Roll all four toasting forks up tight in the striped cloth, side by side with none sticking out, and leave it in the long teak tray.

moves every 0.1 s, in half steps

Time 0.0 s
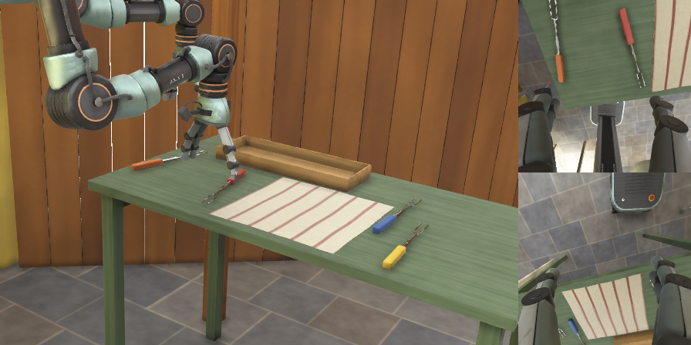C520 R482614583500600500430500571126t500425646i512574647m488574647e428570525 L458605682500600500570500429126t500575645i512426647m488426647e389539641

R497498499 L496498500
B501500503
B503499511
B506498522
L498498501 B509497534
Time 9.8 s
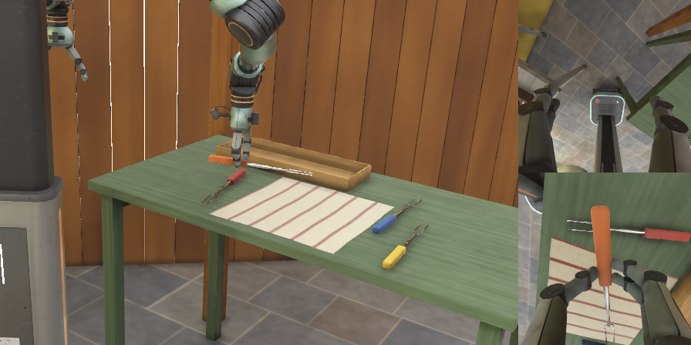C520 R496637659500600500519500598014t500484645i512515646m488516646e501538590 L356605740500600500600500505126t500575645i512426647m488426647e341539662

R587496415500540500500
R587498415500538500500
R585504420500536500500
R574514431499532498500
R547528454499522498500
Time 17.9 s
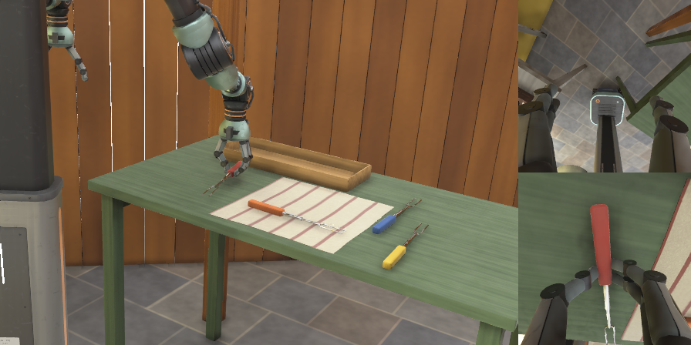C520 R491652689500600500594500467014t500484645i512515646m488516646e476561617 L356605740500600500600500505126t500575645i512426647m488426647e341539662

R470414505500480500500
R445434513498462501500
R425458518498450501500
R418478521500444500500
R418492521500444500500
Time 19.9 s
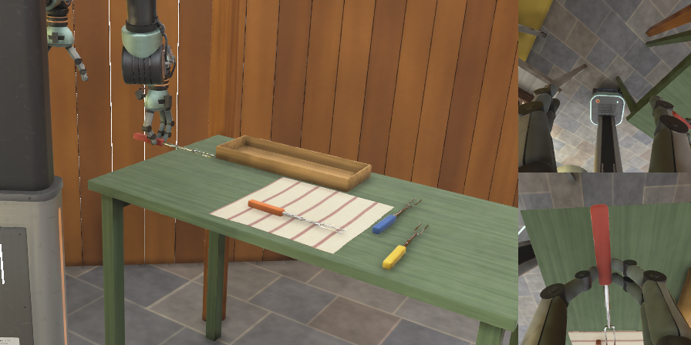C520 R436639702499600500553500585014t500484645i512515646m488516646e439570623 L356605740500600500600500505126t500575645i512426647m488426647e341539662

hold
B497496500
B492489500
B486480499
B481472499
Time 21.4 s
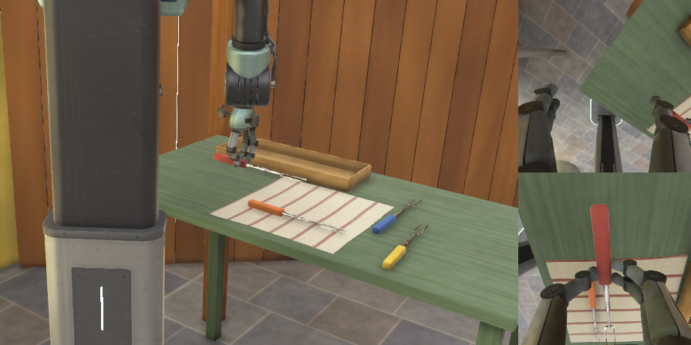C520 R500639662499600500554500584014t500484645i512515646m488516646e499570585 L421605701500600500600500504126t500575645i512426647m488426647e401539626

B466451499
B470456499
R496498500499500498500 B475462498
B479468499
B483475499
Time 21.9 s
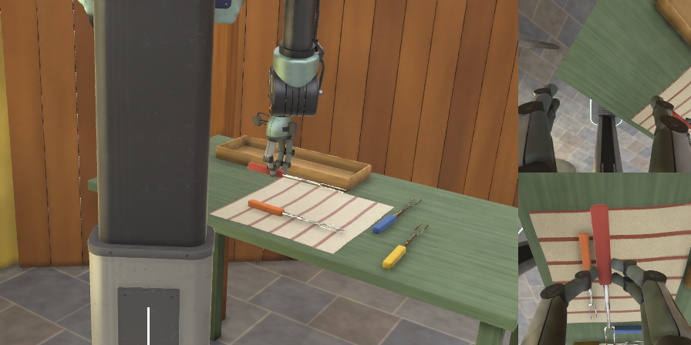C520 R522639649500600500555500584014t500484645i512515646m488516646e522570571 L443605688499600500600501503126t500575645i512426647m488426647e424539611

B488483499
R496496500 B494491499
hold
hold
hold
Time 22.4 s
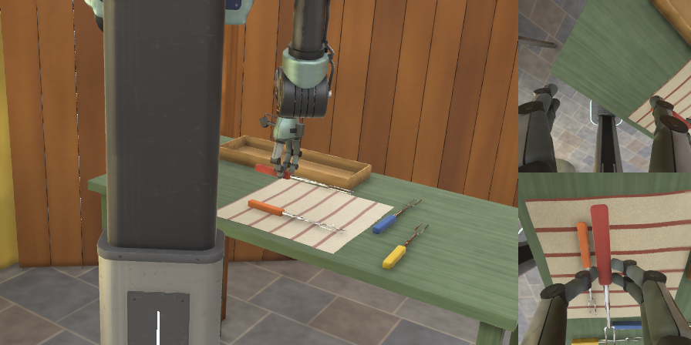C520 R525639647500600500555500584014t500484645i512515646m488516646e527570568 L446605686500600500600500503126t500575645i512426647m488426647e429539608

hold
hold
hold
hold
hold
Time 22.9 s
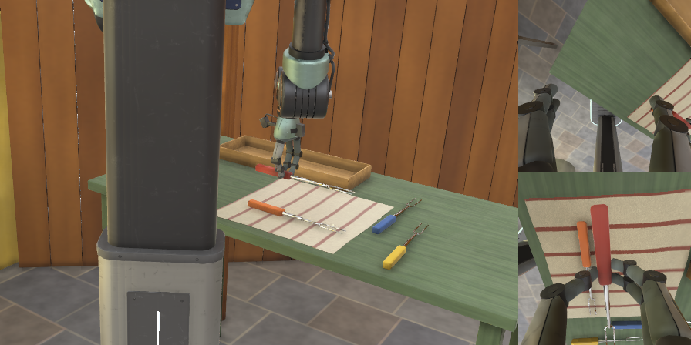C520 R526639646500600500555500584014t500484645i512515646m488516646e527570567 L447605686500600500600500503126t500575645i512426647m488426647e429539608

hold
R500520496
R503544492 L499498496
R507556491500502500500
R508556493i500482493m500482492
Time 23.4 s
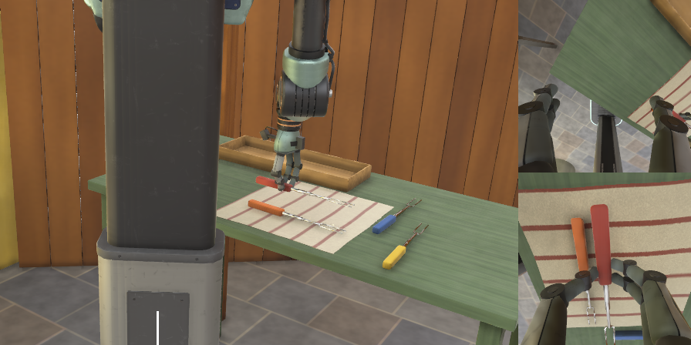C520 R527649646500600499555501583014t500484645i512515646m488516646e528570568 L447605686500600500600500503126t500575645i512426647m488426647e429539608

R506552493
R502548495
R500536496
R499526496
R499512498
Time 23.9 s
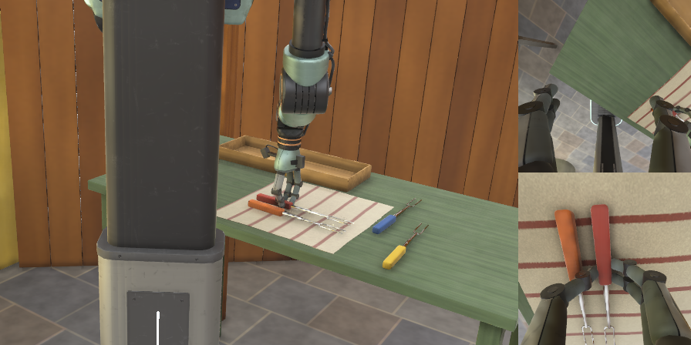C520 R527660645500600499555501583014t500484645i512515647m488515646e528569572 L447605686500600500600500503126t500575645i512426647m488426647e430539608

R499504498
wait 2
Rt500517493i500486495m500486494
Rt500506498i500495499m500495499
Rt500499500i500501500m500501500
Rt500498500i500502500m500502500
Rt500497500i500503500m500503500
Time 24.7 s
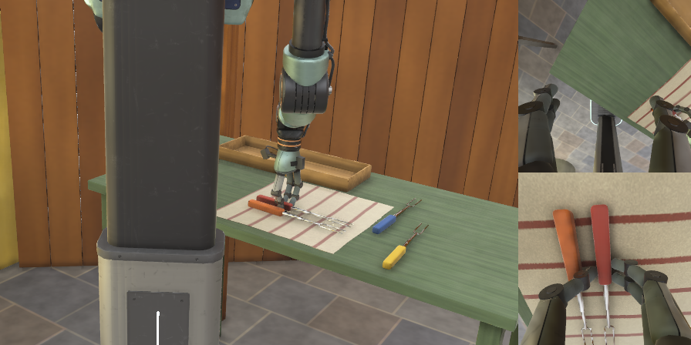C520 R527660645500600500555500583019t500481646i512517647m488518647e528569572 L447605686500600500600500503126t500575645i512426647m488426647e430539608

Ri500503500m500503500
Rm500502500
Ri500502500
R499492498t500499500
R499466498
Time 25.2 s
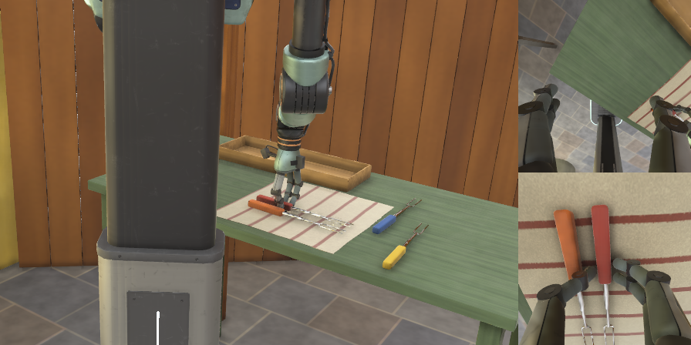C520 R527659645500600499555500583024t500479646i512520647m488520647e528569572 L447605686500600500600500503126t500575645i512426647m488426647e429539608

R505440496500498500500t500499500m500501500
R529424491500482500500
R556424483500462500500
R581444477500444500500
R598472475500432500500
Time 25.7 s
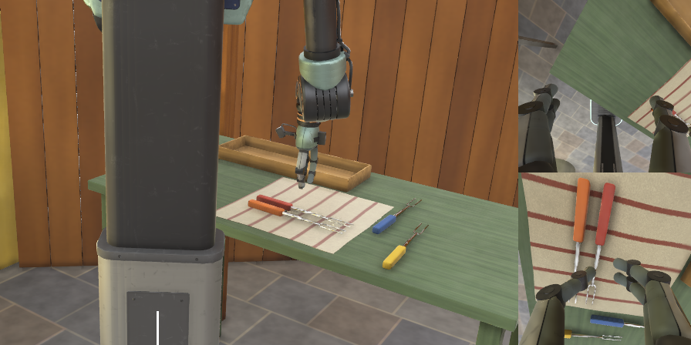C520 R538643642500600500532500595025t500479646i512520647m488521647e537570564 L446605686500600500600500503126t500575645i512426647m488426647e429539608

R606484474500428500500
R606484474500428500500
R606484474500428500500
R605484472500428500500
R605484472500426500500
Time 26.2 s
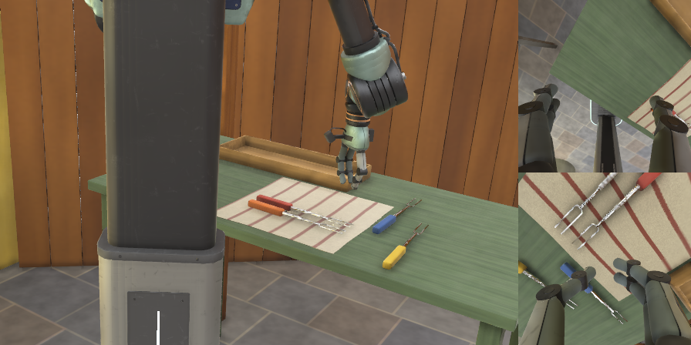C520 R570639635500600500460500592025t500479646i512520647m488521647e561563558 L447605686500600500600500503126t500575645i512426647m488426647e429539608

R603484473500426500500
R601488474500428500500
R596494476500434500500
R566514481499454498500
R526530490501478497500
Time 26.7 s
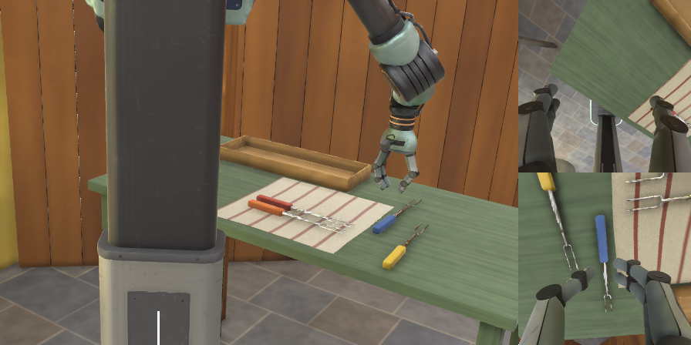C520 R593640630500600500419500558025t500479646i512520647m488521647e576553557 L447605686500600500600500503126t500575645i512426647m488426647e429539608

R505524496
R497506499500498500500
hold
hold
R499524496t500496500i500504499m500503500
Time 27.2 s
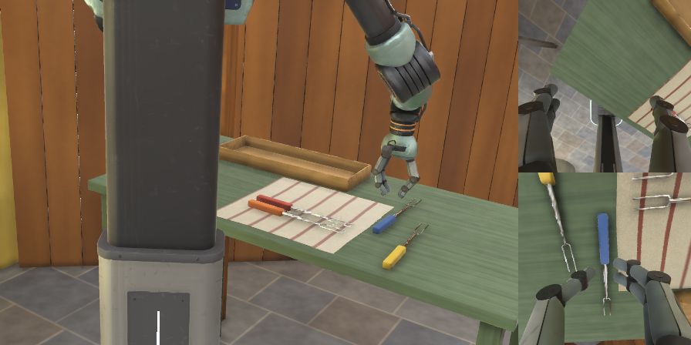C520 R594642630500600500417500556025t500479646i512520647m488521647e575554558 L447605686500600500600500503126t500575645i512426647m488426647e429539608

R497552497t500493500i500507499m500506500
R495566498m500506500
R496564500i500504500
R495552498
R497536497
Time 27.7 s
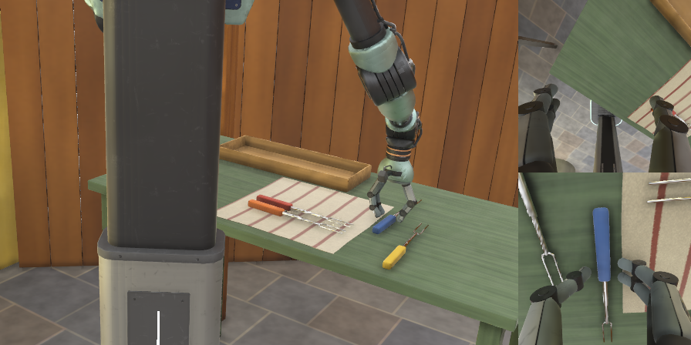C520 R593659630499600500417500556038t500472646i512527646m488527647e567558567 L447605686500600500600500503126t500575645i512426647m488426647e429539608

R499518496
R499504498
hold
hold
Rt500504500i500496500m500496500
Rt500505500m500495500
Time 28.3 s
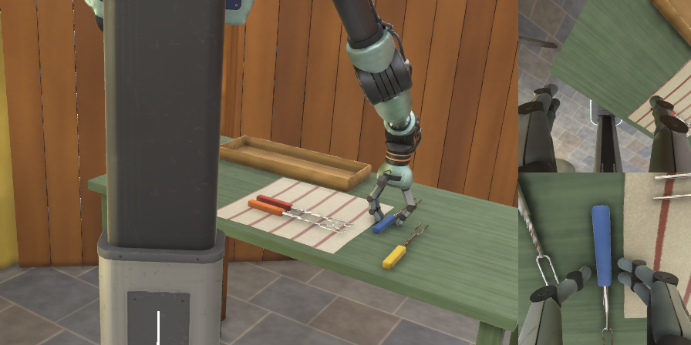C520 R593660630500600500417500556038t500472646i512527646m488527647e565559569 L447605686500600500600500503126t500575645i512426647m488426647e429539608

Rt500505500i500495500m500495500
Rt500505500i500496500m500495500
Rt500505500i500496500m500495500
Rt500505500i500496500m500495500
Rt500505500i500496500m500495500
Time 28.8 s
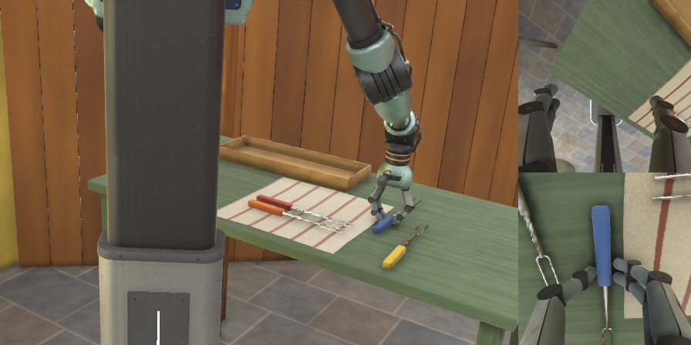C520 R593661630500600500417500556023t500480646i512520646m488519647e565559569 L447605686500600500600500503126t500575645i512426647m488426647e429539608

Rt500505500i500496500m500495500
Rt500503500i500496500m500498500
Rt500501499i500499500
Rt500510496i500494498m500492497
Rt500519492i500488495m500486494
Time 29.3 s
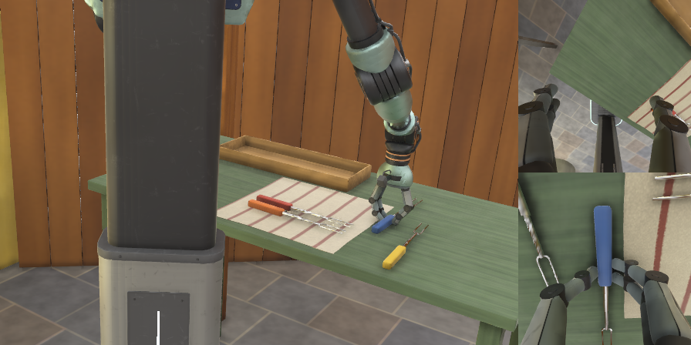C520 R593660630500600500417500556017t500483646i512517647m488516647e565559569 L447605686500600500600500503126t500575645i512426647m488426647e429539608

R497492499t500524489i500483493m500481492
R497466499i500483493
R499436498t500522489i500482493m500481492
R491414499502506499500
R476408499500514500500
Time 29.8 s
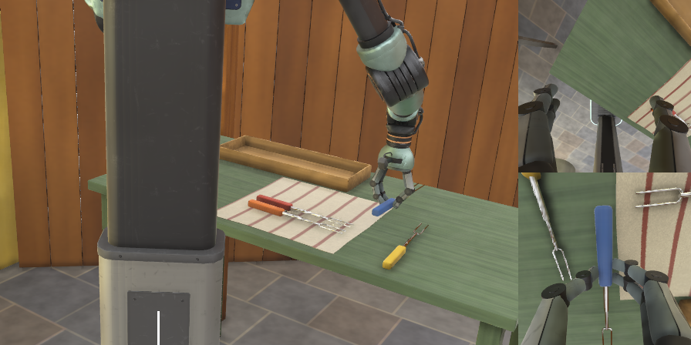C520 R593649630500600500418500558014t500485645i512516646m488516647e571557561 L447605686500600500600500503126t500575645i512426647m488426647e429539608

R449424500500530500500
R423448506500546500500
R409472507500554500500
R407488508500558500500
R406496506501558502500
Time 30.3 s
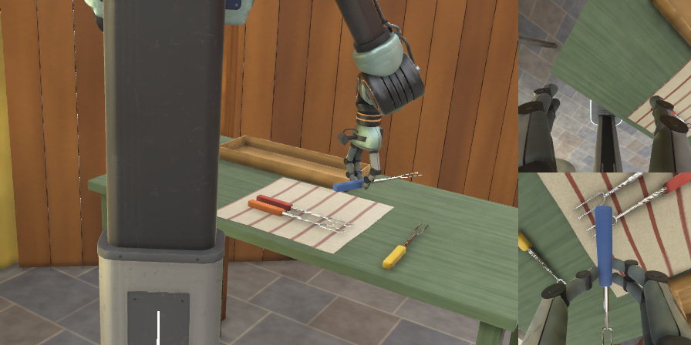C520 R571637632501600500453500588014t500485645i512516646m488516647e567560554 L447605686500600500600500503126t500575645i512426647m488426647e429539608

R406496506501558502500
R408498506500558500500
R409496507500558500500
R406496506500558500500
R404496507500558500500
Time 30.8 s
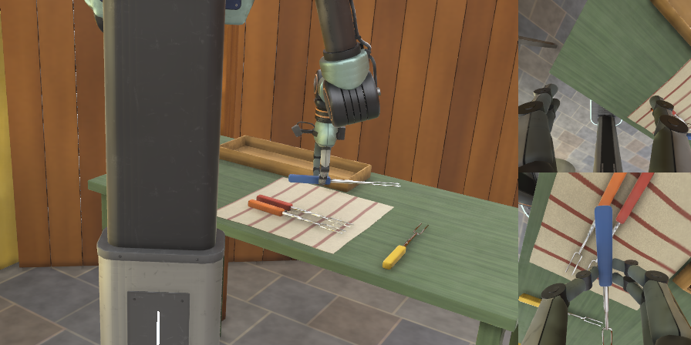C520 R546637633500600500506500600014t500485645i512516646m488516647e549568554 L447605686500600500600500503126t500575645i512426647m488426647e429539608

R406496506500558500500
R409496507500556500500
R412506506500554500500
R419518506500550500500
R445530502500534500500
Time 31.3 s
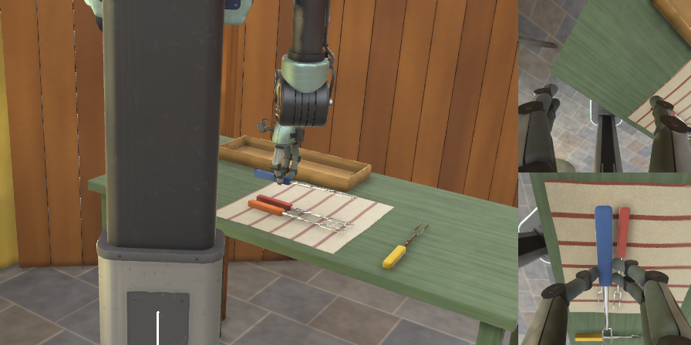C520 R525639635500600499549500587014t500485645i512516646m488516647e526572556 L447605686500600500600500503126t500575645i512426647m488426647e429539608

R477534500500514500500
R495524498
R501508497503500501500
hold
hold
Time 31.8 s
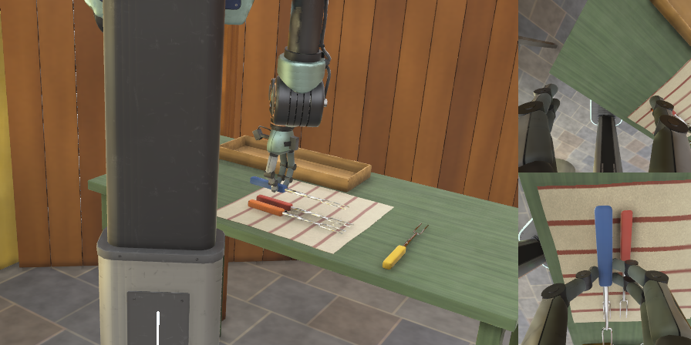C520 R522644635500600500555500584014t500485645i512516646m488516647e524572557 L447605686500600500600500503126t500575645i512426647m488426647e430539608

R499514498
R499534498500498500500
R499538498
R499534498500498500500
R499528498
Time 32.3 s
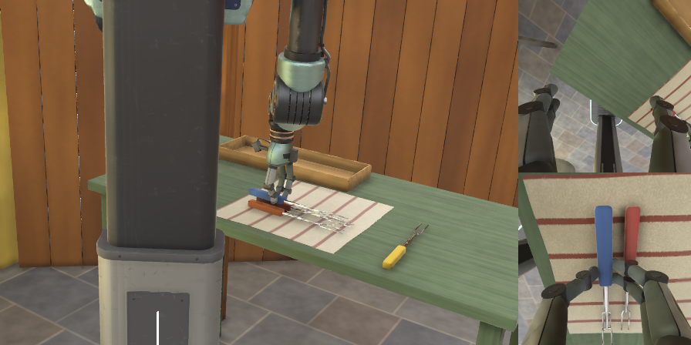C520 R522653635500600500554500584014t500485645i512516646m488516647e524571559 L447605686500600500600500503126t500575645i512426647m488426647e429539608

R499522498
hold
hold
R499498498
hold
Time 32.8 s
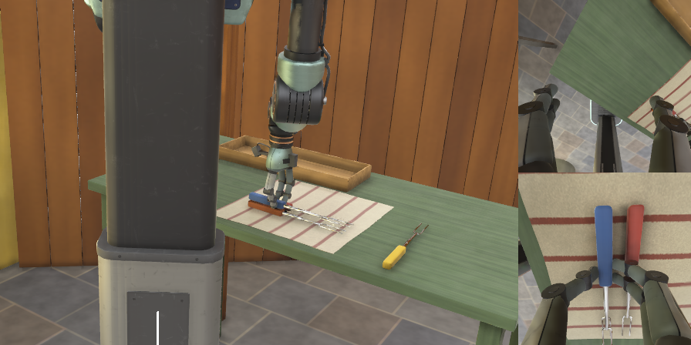C520 R522655635500600500553500584014t500485645i512516646m488516647e524571560 L447605686500600500600500503126t500575645i512426647m488426647e429539608

Rt500517493i500486495m500485495
Rt500506498i500495499m500495499
Rt500499500i500501500m500501500
Rt500498500i500502500m500502500
Rt500497499i500503499m500503499
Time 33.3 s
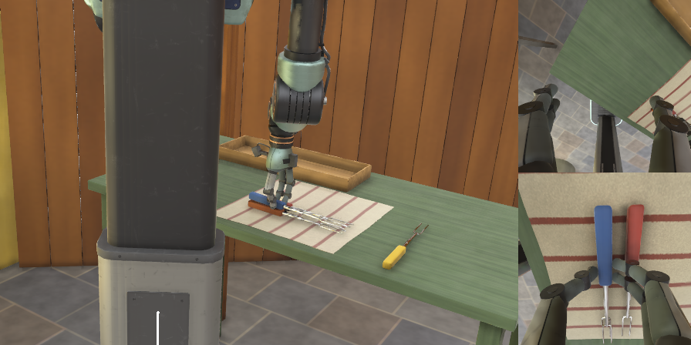C520 R522655635500600500554500584019t500482646i512519647m488518647e524571560 L447605686500600500600500503126t500575645i512426647m488426647e429539608

Ri500503499m500503499
Rt500498500i500502500
Rt500498500i500500501
R499494496
R502466495500504500500t500498500
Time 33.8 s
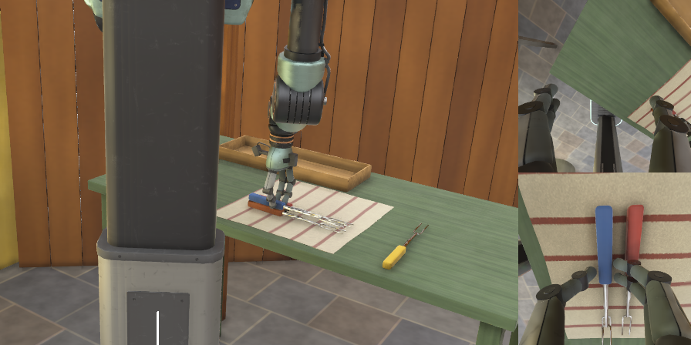C520 R522655635500600500554500584024t500480645i512520647m488521646e524571559 L447605686500600500600500503126t500575645i512426647m488426647e429539608

R513440489500510500500
R544438464500528500500
R575452439500548500500
R597468424500562500500
R606480420500566500500
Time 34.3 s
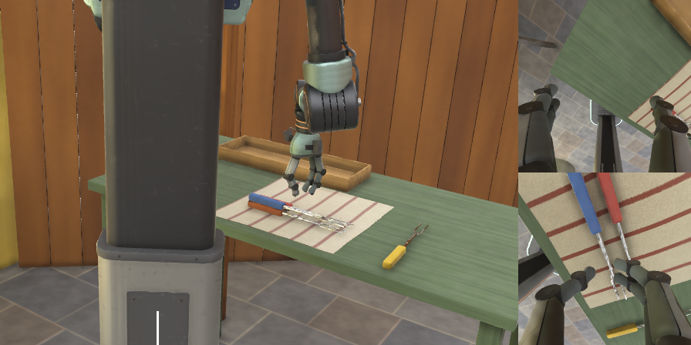C520 R536642624500600500578500563025t500478645i512520647m488521646e539570545 L446605686500600500600500503126t500575645i512426647m488426647e429539608

R606486418500568500500
R608484418500570500500
R604484419500568500500
R604484419500568500500
R606484418500570500500
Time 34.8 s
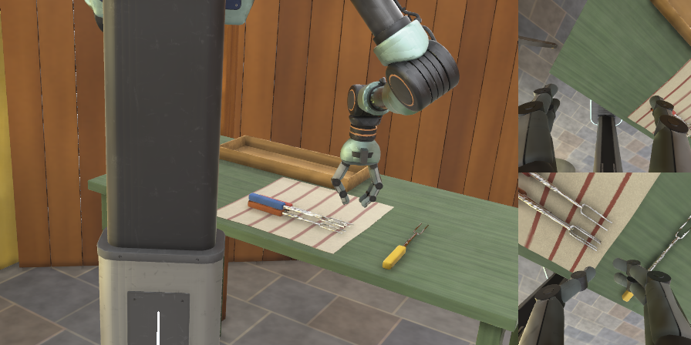C520 R568638601500600500600500499025t500478645i512520647m488521646e574551529 L447605686500600500600500503126t500575645i512426647m488426647e429539608

R608486418500570500500
R602490420500568500500
R589496431500558500500
R562512455500540500500
R528530478499520498500
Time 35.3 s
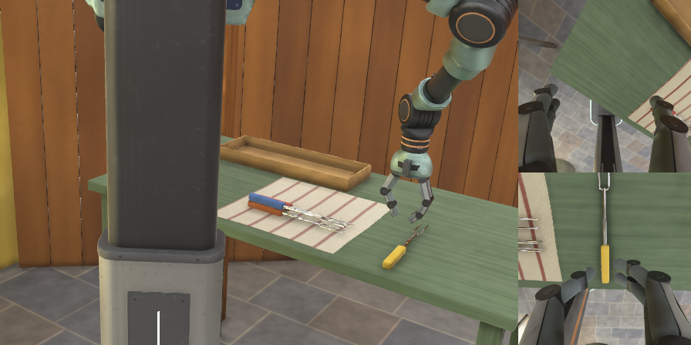C520 R591639585500600500587500451025t500478645i512520647m488521646e596522530 L447605686500600500600500503126t500575645i512426647m488426647e429539608

R503524492
hold
hold
hold
R497526499t500495500i500505499m500504500
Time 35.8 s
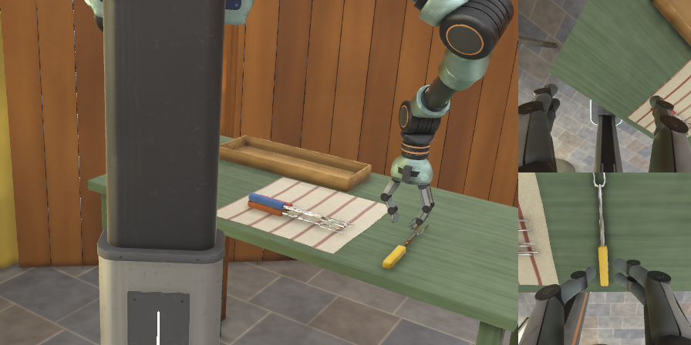C520 R591641585500600500587500450025t500478645i512520647m488521646e593527528 L447605686500600500600500503126t500575645i512426647m488426647e429539608

R496554500t500493500i500507499m500506500
R492568501i500506500
R494564500500500500500
R495554498
R496540500i500501500
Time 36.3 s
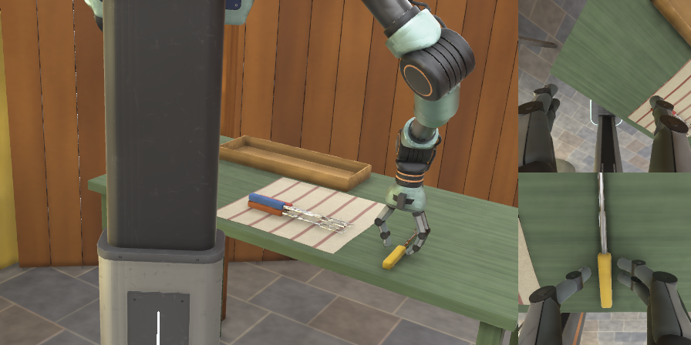C520 R590659585500600499586500450038t500472645i512526647m488527646e579545527 L447605686500600500600500503126t500575645i512426647m488426647e429539608

R497522499
hold
hold
hold
Rt500504500i500495500m500496500
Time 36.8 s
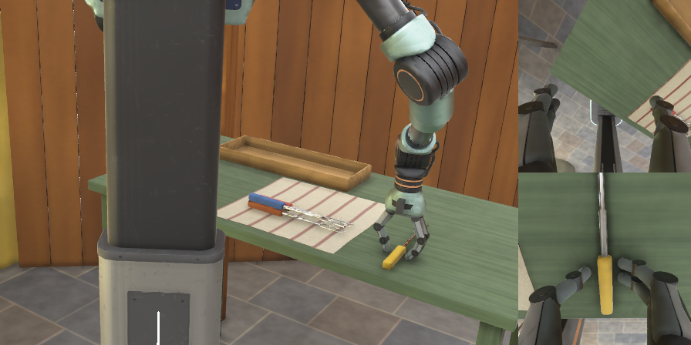C520 R590660585500600500587500450038t500472645i512527647m488527646e577548528 L447605686500600500600500503126t500575645i512426647m488426647e429539608

hold
Rt500504500i500495500m500496500
Rt500504500i500495500m500496500
Rt500504500i500495500m500496500
Rt500504500i500495500m500496500
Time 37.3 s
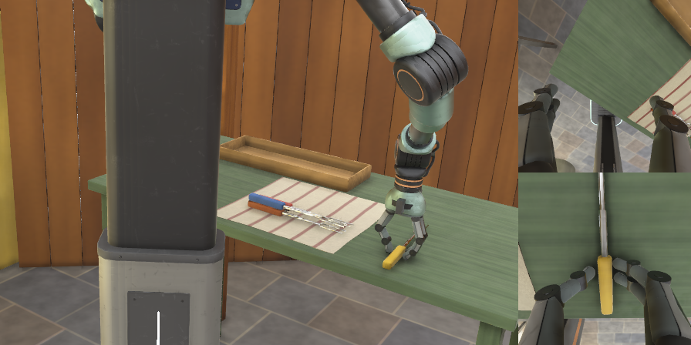C520 R590660585500600500587500450024t500478645i512519647m488520646e577548528 L447605686500600500600500503126t500575645i512426647m488426647e429539608

Rt500504500i500495500m500496500
Rt500504500i500495500m500496500
Rt500504500i500495500m500496500
Rt500499500i500500499m500496500
Ri500500499m500496500
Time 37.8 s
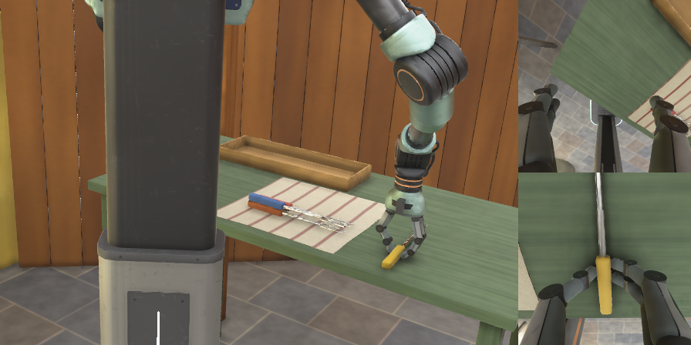C520 R590660585500600500587500450018t500480645i512516647m488516647e577548528 L447605686500600500600500503126t500575645i512426647m488426647e429539608

Rt500505498i500495498m500497499
Rt500516494i500488496m500492496
Rt500523490i500482494m500486494
R499482498t500523489i500482492m500484493
R499450498t500522490
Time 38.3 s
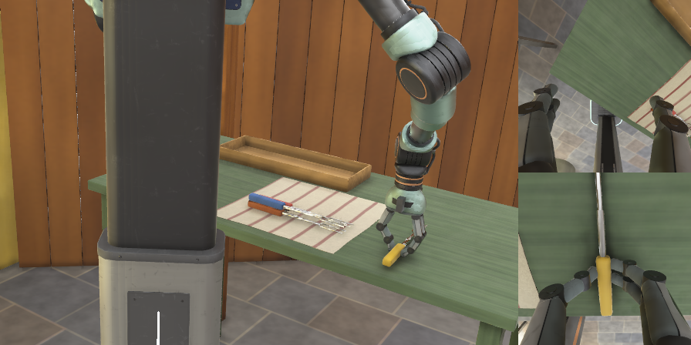C520 R590659585500600500586500450014t500483645i512514646m488515646e578547527 L447605686500600500600500503126t500575645i512426647m488426647e429539608

R500422500i500481492
R500406500502496499500
R495416504502484499500
R491438510499462498500
R492468512499452498500
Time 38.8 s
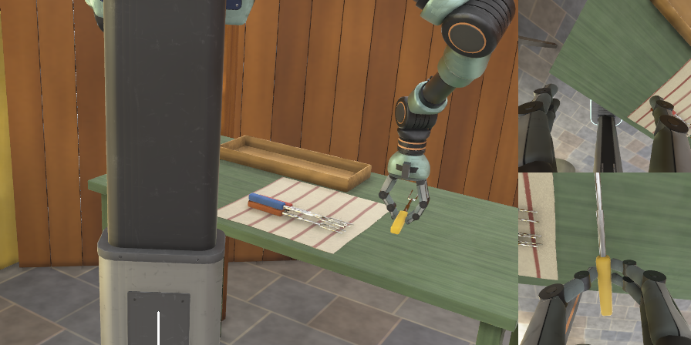C520 R590640586501600500592499462014t500483645i512514646m488515646e594526529 L447605686500600500600500503126t500575645i512426647m488426647e429539608

R494484513501450497500
R492494514501450497500
R491498514501444497500
R489498515501442497500
R489498517500440496500
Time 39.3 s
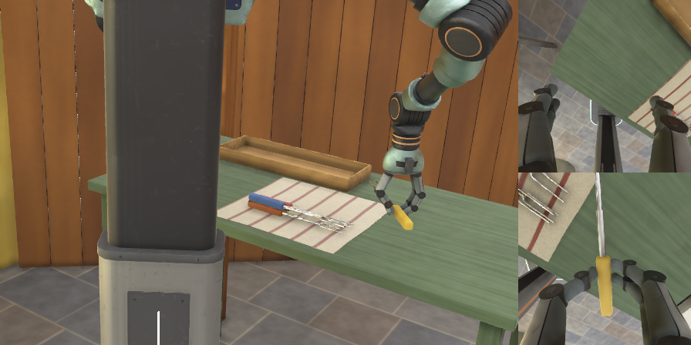C520 R588638591503600502599497511014t500483645i512514646m488515646e593528529 L447605686500600500600500503126t500575645i512426647m488426647e429539608

R486498518499440496500
R484498519499440496500
R484496519499440496500
R484496519499442496500
R482498520499440496500
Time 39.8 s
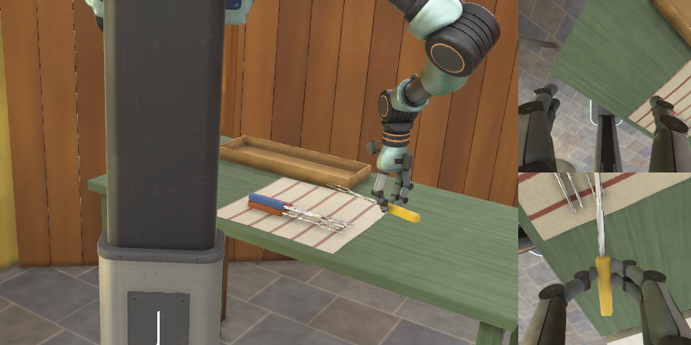C520 R584638596505600503578494562014t500483645i512514646m488515646e589535529 L447605686500600500600500503126t500575645i512426647m488426647e429539608

R478498521499440496500
R477496524497440497500
R476496522497440497500
R476498522497442499500
R475498525497440499500
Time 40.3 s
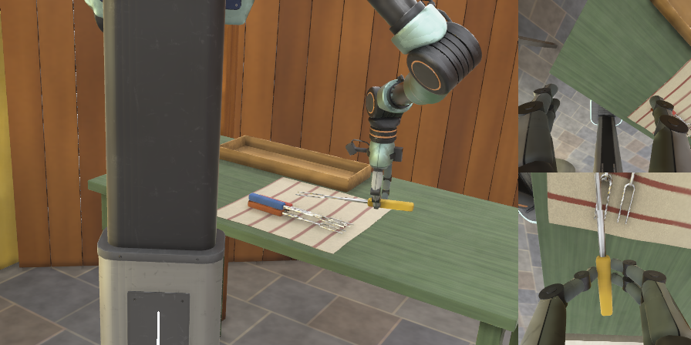C520 R579638603506600503534495594014t500483645i512514646m488515646e583543530 L447605686500600500600500503126t500575645i512426647m488426647e429539608

R475498525497440497500
R473496523497442497500
R477496518497456499500
R488496509500478500500
hold
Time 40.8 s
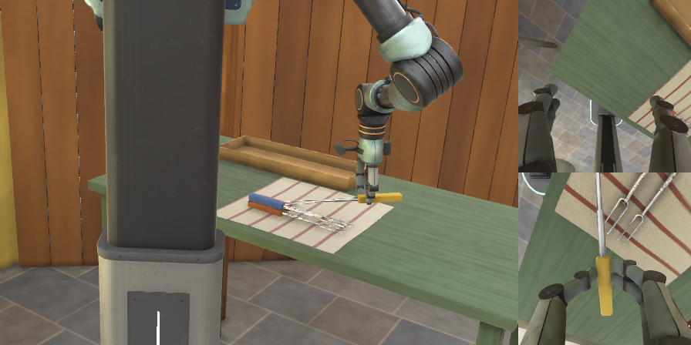C520 R573638608506600504491497600014t500483645i512514646m488515646e577550532 L447605686500600500600500503126t500575645i512426647m488426647e429539608

R499498496
R499498496500500500500
hold
hold
R485498510499476498500
R473498523497450499500
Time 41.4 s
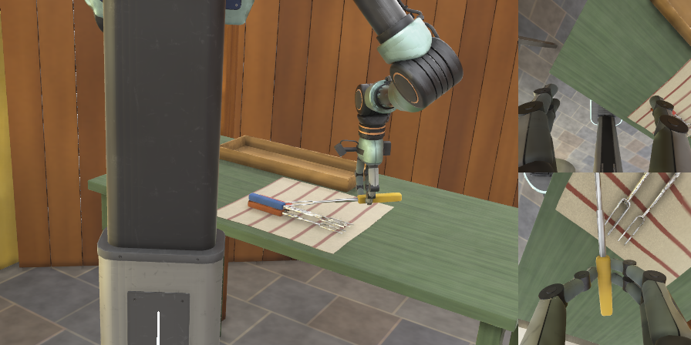C520 R573638608506600503489497599014t500483645i512514646m488515646e576551533 L447605686500600500600500503126t500575645i512426647m488426647e429539608

R466496528497440499500
R466496528497440499500
R465498526497442499500
R466498528497442499500
R464498529496440500500
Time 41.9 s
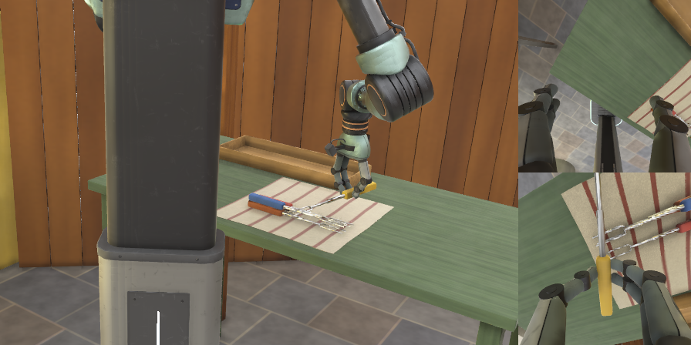C520 R564638617504600504435500576014t500483645i512514646m488515646e566559538 L447605686500600500600500503126t500575645i512426647m488426647e429539608

R462496530496440500500
R462496530497440499500
R462496530497440499500t500521491i500480491
R461496528497440499500
R460496528497440499500
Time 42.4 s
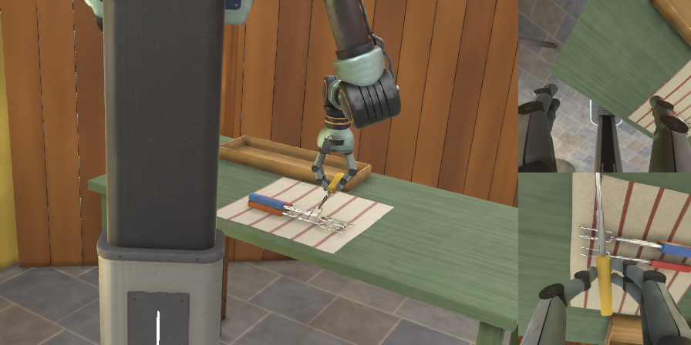C520 R554638625503600502405502530014t500483645i512514646m488515646e555566545 L447605686500600500600500503126t500575645i512426647m488426647e429539608

R460496528498440501500
R460496530498442501500
R460496530498442501500
R458496531498440501500
R458496529498440501500
